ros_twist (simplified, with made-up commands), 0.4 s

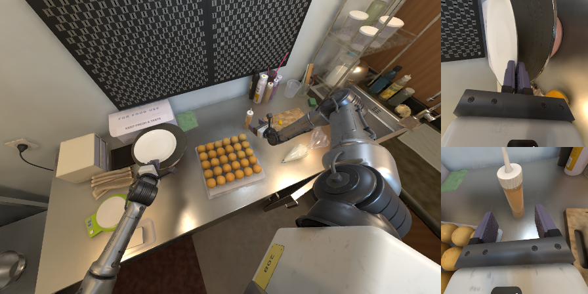R 380 -637 912, 89 -32 -32, -34 -94 0, 70. L 595 -76 1027, 65 -59 -48, -36 32 -88, 5. Base. Head -52 61. Camera 200 -52 1641, 30 -39 -87, -79 -61 0

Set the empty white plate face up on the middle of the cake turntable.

right_twist: {linear: {x: 0.000, y: 0.000, z: 0.000}, angular: {x: 0.00, y: 0.00, z: 0.00}}
right_gripper: {position: 0.070}
left_twist: {linear: {x: 0.094, y: -0.061, z: -0.010}, angular: {x: 0.00, y: 0.01, z: 0.08}}
left_gripper: {position: 0.000}
cmd_vel: {linear: {x: 0.000, y: 0.000}, angular: {z: 0.000}}
head: {pan: 0.00, tilt: 0.00}
